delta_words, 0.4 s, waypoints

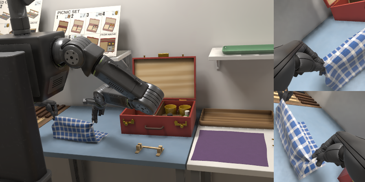R -255 557 1374, -23 97 0, -21 -5 98, 0, tips 10 44 103, 19 41 105, 4 30 100, -9 36 47, -18 35 43. L -469 548 1454, 22 97 -3, -56 10 -83, 0, tips 11 -38 105, 18 -41 105, 6 -42 106, -8 -36 47, -18 -35 43. Base. Camera 1468, -2 29 96, 100 8 0

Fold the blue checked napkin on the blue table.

R right 15 down 25 away 32 tipnear 5 cw 4 tipright 4t505517492i497488495m500498499r500500500l501499501 L right 19 down 24 away 42 tipnear 7 cw 2 tipleft 5 open 1t504476490i498513495m498512493r500500500l500500500 B500500500
